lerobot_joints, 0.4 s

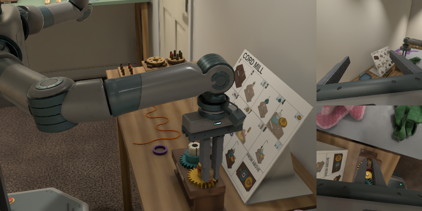R joints 106 68 -98 68 -87 98 81, 588 -662 124, 0 0 -100, -99 -15 1, 15. L joints 73 53 -17 139 -102 66 45, 498 159 469, 68 -73 -7, -72 -68 12, 128. Torso joints 572. Base. Camera 320 -1430 727, 17 87 -46, 98 -20 -2
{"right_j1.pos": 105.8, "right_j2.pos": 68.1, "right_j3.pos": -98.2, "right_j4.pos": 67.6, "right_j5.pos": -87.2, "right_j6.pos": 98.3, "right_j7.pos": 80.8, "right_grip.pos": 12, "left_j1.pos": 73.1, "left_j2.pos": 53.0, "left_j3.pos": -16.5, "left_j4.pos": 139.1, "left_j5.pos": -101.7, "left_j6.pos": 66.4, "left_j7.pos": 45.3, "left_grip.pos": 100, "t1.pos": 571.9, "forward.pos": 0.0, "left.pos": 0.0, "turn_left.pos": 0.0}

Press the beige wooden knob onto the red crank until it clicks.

{"right_j1.pos": 105.0, "right_j2.pos": 67.9, "right_j3.pos": -98.3, "right_j4.pos": 67.4, "right_j5.pos": -87.1, "right_j6.pos": 97.9, "right_j7.pos": 80.7, "right_grip.pos": 7, "left_j1.pos": 73.2, "left_j2.pos": 52.8, "left_j3.pos": -16.7, "left_j4.pos": 138.9, "left_j5.pos": -101.8, "left_j6.pos": 66.5, "left_j7.pos": 45.2, "left_grip.pos": 100, "t1.pos": 571.2, "forward.pos": 0.0, "left.pos": 0.2, "turn_left.pos": 0.0}
